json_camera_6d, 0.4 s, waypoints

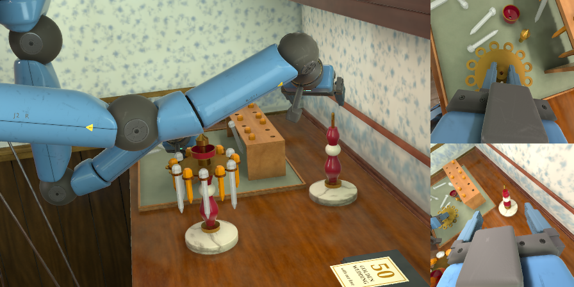R 223 -101 1115, 33 27 90, 93 6 -36, 94. L -64 38 1442, 24 45 86, 96 3 -28, 26. Base. Camera 637, -8 -93 -36
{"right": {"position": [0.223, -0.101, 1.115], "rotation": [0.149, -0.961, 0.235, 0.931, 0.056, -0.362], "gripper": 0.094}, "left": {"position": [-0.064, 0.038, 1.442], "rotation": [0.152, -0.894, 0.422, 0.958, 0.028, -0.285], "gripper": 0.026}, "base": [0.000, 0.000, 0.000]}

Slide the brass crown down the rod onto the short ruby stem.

{"right": {"position": [0.223, -0.101, 1.115], "rotation": [0.149, -0.961, 0.234, 0.931, 0.056, -0.362], "gripper": 0.094}, "left": {"position": [0.009, -0.025, 1.375], "rotation": [0.421, -0.863, 0.279, 0.765, 0.173, -0.620], "gripper": 0.010}, "base": [0.000, 0.000, 0.000]}
